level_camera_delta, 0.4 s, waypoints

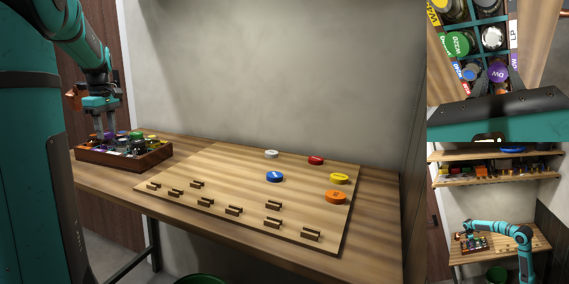R -346 239 837, 0 100 0, -37 0 -93, 42. Camera 331, -1 31 95, 100 2 0

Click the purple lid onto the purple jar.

R501518499500499500490
